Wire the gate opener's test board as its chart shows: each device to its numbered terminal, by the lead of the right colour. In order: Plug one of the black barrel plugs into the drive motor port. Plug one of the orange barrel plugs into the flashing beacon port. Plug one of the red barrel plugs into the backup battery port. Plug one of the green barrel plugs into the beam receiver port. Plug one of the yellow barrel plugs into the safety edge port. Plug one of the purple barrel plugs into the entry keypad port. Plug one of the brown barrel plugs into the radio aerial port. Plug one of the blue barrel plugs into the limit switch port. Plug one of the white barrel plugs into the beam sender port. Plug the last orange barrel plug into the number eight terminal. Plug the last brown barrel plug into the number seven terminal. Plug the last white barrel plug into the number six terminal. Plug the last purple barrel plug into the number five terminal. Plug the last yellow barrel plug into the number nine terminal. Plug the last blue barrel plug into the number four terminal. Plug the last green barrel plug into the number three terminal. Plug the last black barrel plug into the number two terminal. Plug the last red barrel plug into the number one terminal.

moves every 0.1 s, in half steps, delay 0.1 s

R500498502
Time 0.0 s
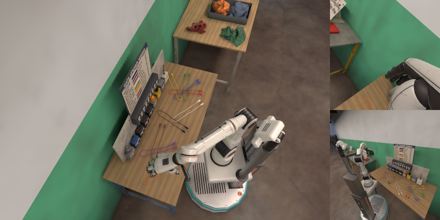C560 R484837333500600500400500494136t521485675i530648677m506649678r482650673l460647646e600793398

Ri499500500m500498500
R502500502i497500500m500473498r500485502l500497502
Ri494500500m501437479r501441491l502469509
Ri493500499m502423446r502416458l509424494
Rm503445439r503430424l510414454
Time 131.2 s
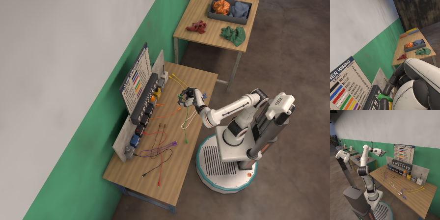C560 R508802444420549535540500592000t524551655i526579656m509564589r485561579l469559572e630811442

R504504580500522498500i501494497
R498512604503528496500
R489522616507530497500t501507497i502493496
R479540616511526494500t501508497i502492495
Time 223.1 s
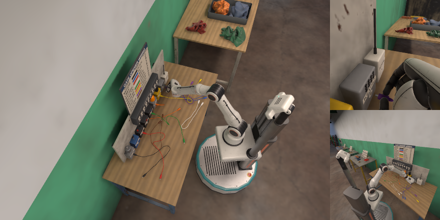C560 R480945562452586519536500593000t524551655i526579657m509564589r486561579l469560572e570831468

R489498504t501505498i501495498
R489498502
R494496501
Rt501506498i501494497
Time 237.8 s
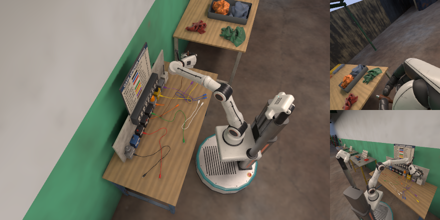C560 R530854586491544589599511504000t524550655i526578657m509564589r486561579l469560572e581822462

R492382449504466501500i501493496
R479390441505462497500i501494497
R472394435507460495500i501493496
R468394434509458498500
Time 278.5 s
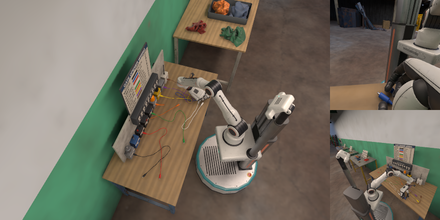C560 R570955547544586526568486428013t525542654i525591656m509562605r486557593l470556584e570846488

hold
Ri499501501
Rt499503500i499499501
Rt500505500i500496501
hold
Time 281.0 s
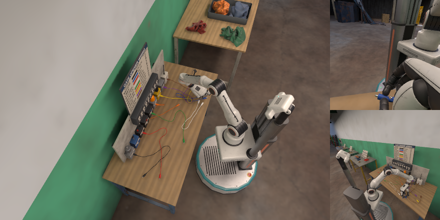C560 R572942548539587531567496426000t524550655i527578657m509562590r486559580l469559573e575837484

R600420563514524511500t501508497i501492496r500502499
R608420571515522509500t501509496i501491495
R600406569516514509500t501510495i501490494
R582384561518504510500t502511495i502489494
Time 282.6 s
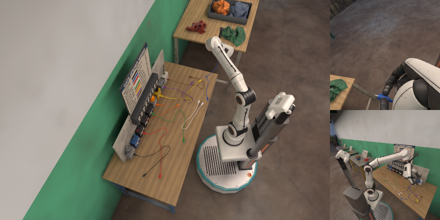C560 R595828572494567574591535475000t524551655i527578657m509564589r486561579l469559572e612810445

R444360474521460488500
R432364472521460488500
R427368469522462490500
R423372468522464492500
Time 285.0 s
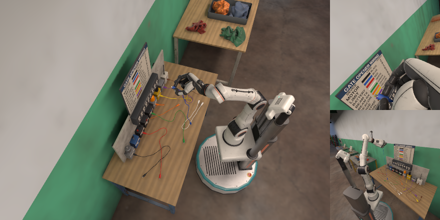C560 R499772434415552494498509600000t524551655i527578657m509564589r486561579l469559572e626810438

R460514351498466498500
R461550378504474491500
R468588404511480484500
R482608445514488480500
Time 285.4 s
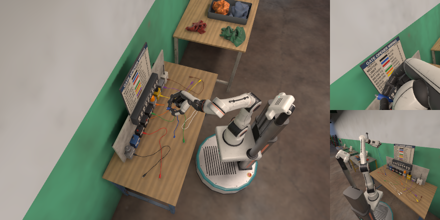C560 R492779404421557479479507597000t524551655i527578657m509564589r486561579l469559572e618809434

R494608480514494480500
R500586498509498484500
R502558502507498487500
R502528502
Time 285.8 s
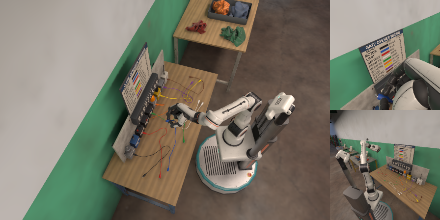C560 R491800400429568482476500597000t524551655i527578657m509564589r486561579l469559572e619809435

R500510502501500496500
Rt502510495i501490494
R502500500500500498500t501507497i500493496
Rt501505498i500494497
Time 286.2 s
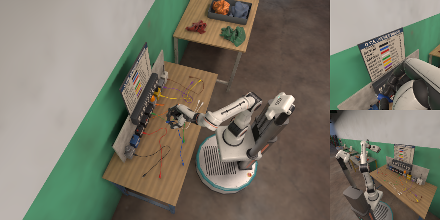C560 R491803400431570483475500597000t524551655i526578657m509564589r486561579l469559572e619809435

hold
R500498502
hold
hold
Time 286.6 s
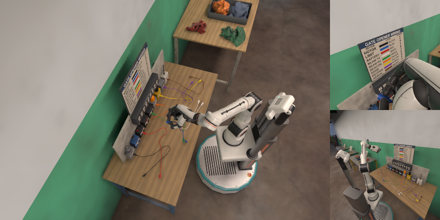C560 R491803400431570483475500597000t524550655i526578657m509564589r486561579l469559572e619809435

hold
hold
hold
hold
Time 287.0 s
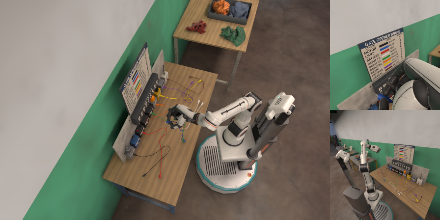C560 R491803400431570483475500597000t524550655i526578657m509564589r486561579l469559572e619809435

hold
hold
hold
hold
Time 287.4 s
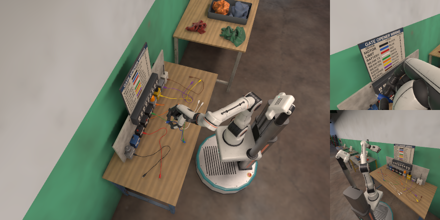C560 R491803400431570483475500597000t524550655i526578657m509564589r486561579l469559572e619809435

hold
hold
hold
hold
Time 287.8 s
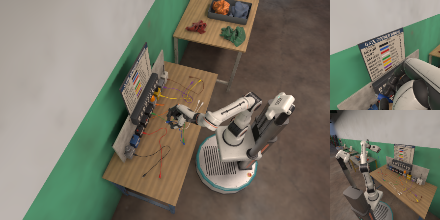C560 R491803400431570483475500597000t524550655i526578657m509564589r486561579l469559572e619809435

hold
hold
hold
hold
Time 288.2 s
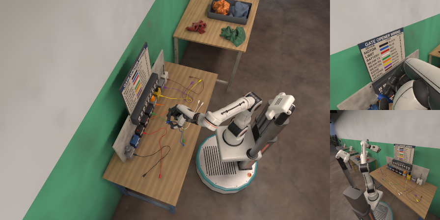C560 R491803400431570483475500597000t524550655i526578657m509564589r486561579l469559572e619809435

hold
hold
hold
hold
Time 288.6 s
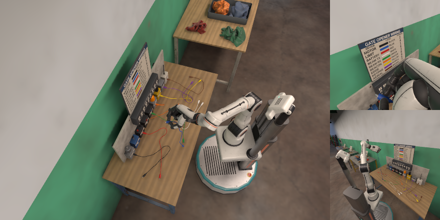C560 R491803400431570483475500597000t524550655i526578657m509564589r486561579l469559572e619809435

hold
hold
hold
hold
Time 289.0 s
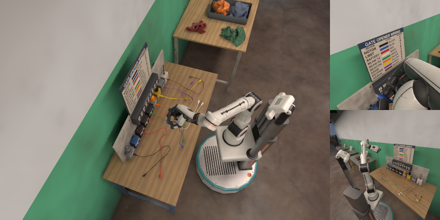C560 R491803400431570483475500597000t524550655i526578657m509564589r486561579l469559572e619809435

R496502487500498500500
R488504469500496500500
R476506446500494500500
R468508426500492500500t500506497i501494496
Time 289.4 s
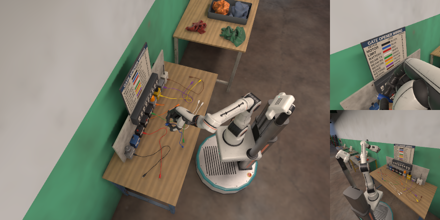C560 R489803395432570481473500596000t524550655i526578657m509564589r486561579l469559572e617809434

R457514408498492502500t501507497i502493496
R449520400495494503500t501508496i502492495
R440536404491498506500t501510496i502490495
R435556418486502507500t501511495i501489494
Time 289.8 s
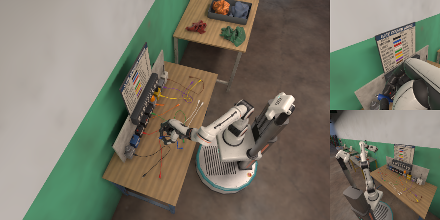C560 R478807374432570477470501595000t524550655i527578657m509564589r486561579l469559572e605811423

R438580453485508505500i502488493
R445600489485512503500t502512494
R451610513485516501500
R457610522487518502500
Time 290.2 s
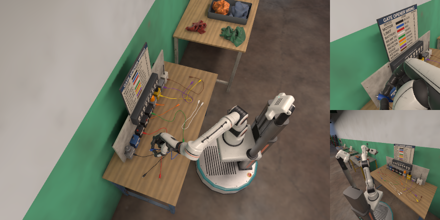C560 R464827365429566476477510597000t524551655i526578657m509564589r486561579l469559572e596814415

R460618527488518500500
R461620531488518498500
R468612538491520496500
R475612544495518493500
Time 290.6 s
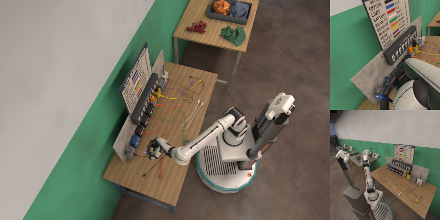C560 R455853370426564481491519598000t524551655i526578657m509564589r486561579l469559572e591816413

R479612553498516491500
R483610556502516490500
R486610558507514487500
R487608556509512484500
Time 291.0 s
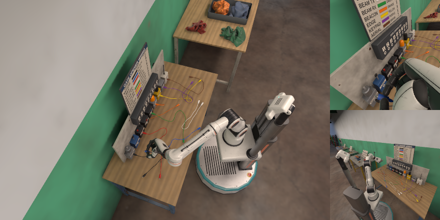C560 R450878381428569490504519598000t524551655i526578657m509564589r486561579l469559572e585818412

R486608558510510482500
R488612561510510482500
R490608559509510484500t502510495i502489494
R494606560509510484500t502512495i502488493
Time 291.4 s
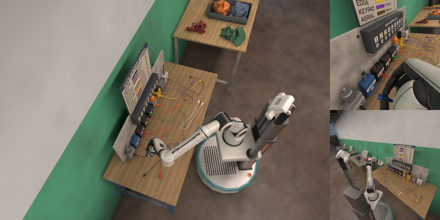C560 R447904394438578500514511598000t524551655i526578657m509564589r486561579l469559572e574824410

R493606564509510484500t502510495i502490494
R492602562509510485500t501509496i501491495
R484600560507510487500t501510495i501490494
R473590554504510491500t501509496i501491495
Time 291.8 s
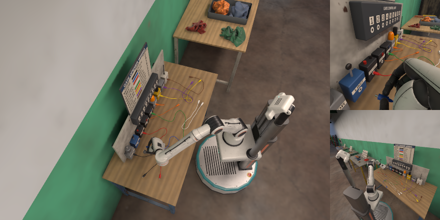C560 R445928408448585510522502597000t524550655i526578657m509564589r486561579l469559572e563833408

R467572544503510495500t501510495i502490494
R463552533500508498500t501511495i502489494
R469530522500504502500i503488493
R479518514499502504500
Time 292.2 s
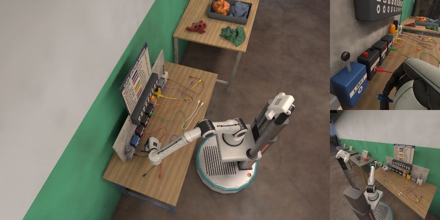C560 R437943417453587515529499596000t524550655i526578657m509564589r486561579l469559572e551845408

R491506506
Rt502510495i501490494
R502496500500500500500t501506497i499493496
Rt501505498i499494497
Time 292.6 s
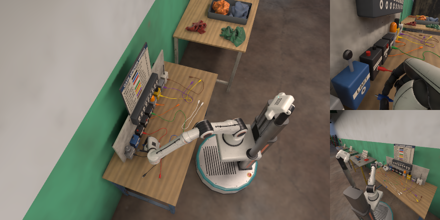C560 R435945419452586515530500596000t524551655i527578657m509564589r486561579l469559572e548848408

hold
hold
hold
R501498504
hold
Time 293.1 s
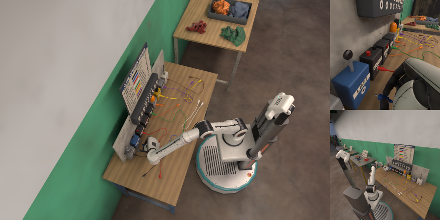C560 R435945418452586515530500595000t524550655i526578657m509564589r486561579l469559572e548848408

R501498504
hold
hold
hold
R489496504497504493500
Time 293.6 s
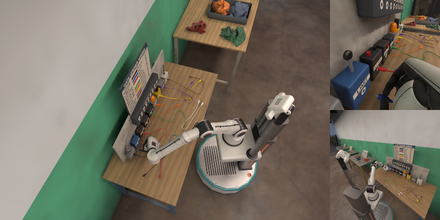C560 R435945419452586515530500595000t524550655i526578657m509564589r486561579l469559572e548848409

R476494507495508487500
R473496511t501507497i501493496
R476498509498500498500t501508496
R480496508t501509496i502491495
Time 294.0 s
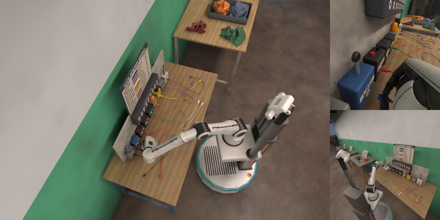C560 R431945420458590515533500594000t524550655i526578657m509564589r486561579l469559572e544854409

R484498509t501506498i501494497
R488498508
R491498506
hold
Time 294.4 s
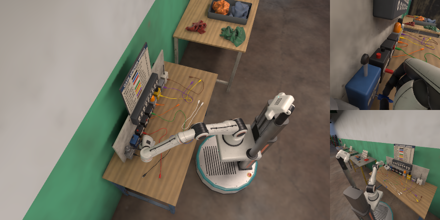C560 R427945422458590514533500594000t524550655i526578657m509564589r486561579l469559572e542858410

Rt501506497i501494496
Rt502507497i502493496
Rt502508496i502492495
R500496502t502511495i502489494m500500501
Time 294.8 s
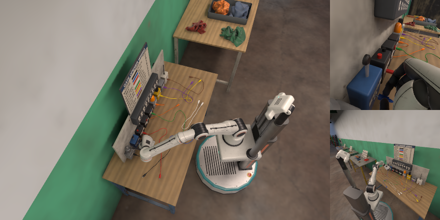C560 R427945422458590514533500594000t523550655i526578657m509564589r486561579l469559572e541859410

R498494502t503516493i503485491
R495494503t503517492i503484490
R491494506t503517492i502483490
R485494505
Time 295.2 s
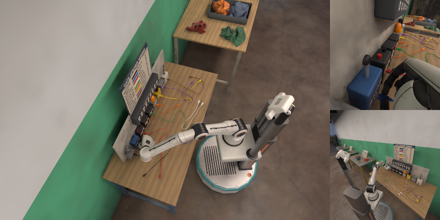C560 R427945422458590514533500594000t523551655i530579658m509564589r486561579l469559572e541859410

R483494505
R483496505
R483496505
R483496505
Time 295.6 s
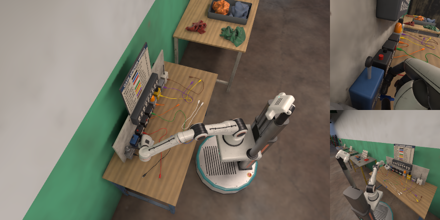C560 R425945423458590515534501594000t520552654i533578658m509564589r486561579l469559572e540861410

R481496504
hold
hold
R485496505
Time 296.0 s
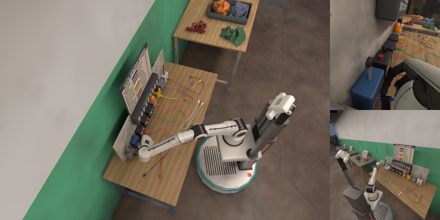C560 R425944423458589516536501593000t520552654i533578658m509564589r486561579l469559572e540862410

R489496504
R493496503
R496496501
R498496500
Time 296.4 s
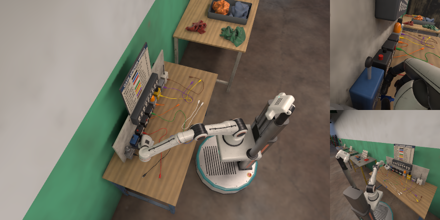C560 R425945423457589515535501594000t521552654i533578658m509564589r486561579l469559572e540861410

hold
hold
hold
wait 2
R500494500t505515493i496485491m500500499
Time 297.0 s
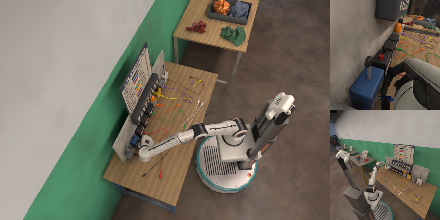C560 R425945423458589515534501594000t521552654i533578658m509564589r486561579l469559572e540861410

R504494499t505514493i496486491
R511496496t505513494
R520500494t504509496i498489493r499501499
R528500491498500502500t504505498i499492495
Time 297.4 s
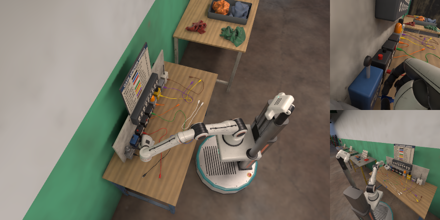C560 R427944422458590514533500594000t521552655i529579659m509564589r486561579l469559572e541859410

R535504491495500503500t503505497
R539516487493500507500t502507497
R538530485490502508500t501508496i501491495
R531536486488502508500t500507497i501493496
